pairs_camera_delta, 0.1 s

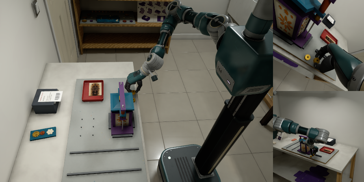R -17 0 1191, -5 70 71, -99 6 -14, 18, tips 15 30 124, 24 63 125, 6 63 125, -9 40 59, -21 40 53. Base. Camera 916, 6 -70 -71

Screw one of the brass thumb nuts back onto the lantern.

position x=+11 y=-18 z=-48 rotation rx=+0.8 ry=-9.5 rz=-9.8 grip=-15 thumb thumb_x=+1 thumb_y=+15 thumb_z=-5 index index_x=-1 index_y=-7 index_z=-2 middle middle_x=+0 middle_y=-7 middle_z=-3 ring ring_x=+0 ring_y=+1 ring_z=-2 little little_x=+0 little_y=+1 little_z=-2
